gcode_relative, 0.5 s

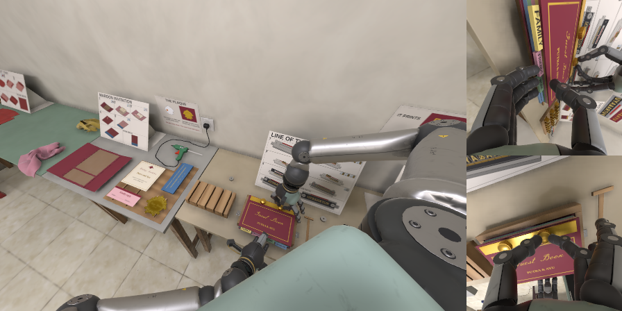R 335 -376 87, 0 -1 -100, -87 -49 0, 9, tips 0 -12 142, 23 85 141, 0 14 145, -23 85 142. L 257 -231 67, 37 -72 -58, 26 -52 81, 16, tips 0 18 144, 23 -16 147, 0 -16 147, -23 -16 146. Base. Head -26 46. Camera 124 -38 757, 62 -30 -72, -44 -90 0

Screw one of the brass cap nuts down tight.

T1 G91 G1 X-0.2 Y0.4 Z0.0 A0.0 B-0.2 C-58.4 S0.0
T1 M100 (thumb) 0.0 -5.9 1.4
T1 M100 (index) 0.0 -5.3 1.5
T1 M100 (middle) 0.0 7.4 3.2
T1 M100 (ring) 0.0 -1.9 1.1
T2 G91 G1 X0.0 Y0.0 Z0.0 A0.0 B0.0 C0.0 S16.5
